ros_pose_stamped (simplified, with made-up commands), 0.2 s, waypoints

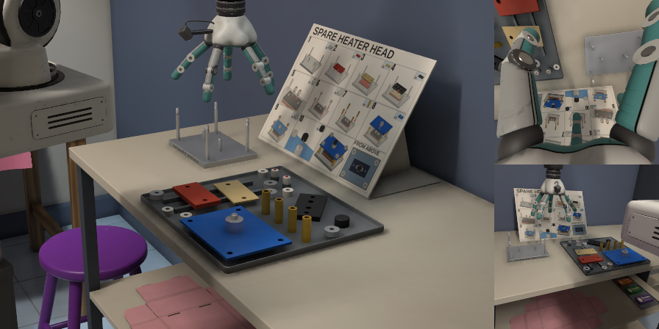R 603 132 187, 0 -1 -100, 95 31 0, 158, tips 0 -90 147, 113 -37 129, 53 73 147, -53 73 147, -113 -37 129. Base. Camera -484 -1125 645, 63 69 -36, 74 -67 1
pose: {position: {x: 0.6026, y: 0.1320, z: 0.1868}, orientation: {x: 0.589, y: 0.808, z: -0.003, w: 0.001}}
gripper: {position: 0.1581}
thumb: {thumb_x: 0.0000, thumb_y: -0.0899, thumb_z: 0.1466}
index: {index_x: 0.1126, index_y: -0.0368, index_z: 0.1287}
middle: {middle_x: 0.0528, middle_y: 0.0728, middle_z: 0.1467}
ring: {ring_x: -0.0528, ring_y: 0.0728, ring_z: 0.1467}
little: {little_x: -0.1126, little_y: -0.0368, little_z: 0.1287}
base: {forward: 0.0000, left: 0.0000, turn_left: 0.000}

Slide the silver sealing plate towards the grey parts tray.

pose: {position: {x: 0.6170, y: 0.1692, z: 0.1707}, orientation: {x: 0.652, y: 0.759, z: 0.001, w: 0.001}}
thumb: {thumb_x: 0.0000, thumb_y: -0.0898, thumb_z: 0.1467}
index: {index_x: 0.1126, index_y: -0.0369, index_z: 0.1287}
little: {little_x: -0.1126, little_y: -0.0369, little_z: 0.1287}
base: {forward: 0.0005, left: -0.0004, turn_left: 0.000}
